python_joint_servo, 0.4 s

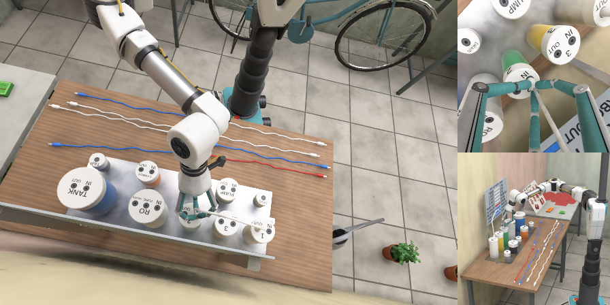R joints 97 56 -103 98 76 -65 45, 709 -346 202, 37 0 -93, 93 2 37, 7, tips 0 -11 198, 7 5 198, -8 7 199. Torso joints 368. Base. Camera 808 -358 909, -36 17 -92, 13 98 13
arm.servo_j([1.696, 0.976, -1.805, 1.703, 1.329, -1.130, 0.778])
arm.gripper.move(0.007)
arm.move_thumb(0.000, -0.011, 0.198)
arm.move_index(0.007, 0.005, 0.198)
arm.move_middle(-0.008, 0.007, 0.199)
torso.move(0.368)
base.move(0.000, 0.000, 0.000)

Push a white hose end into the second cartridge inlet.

arm.servo_j([1.667, 0.975, -1.814, 1.692, 1.320, -1.109, 0.777])
arm.gripper.move(0.000)
arm.move_thumb(0.000, -0.008, 0.197)
arm.move_index(0.000, -0.001, 0.196)
arm.move_middle(0.001, -0.001, 0.196)
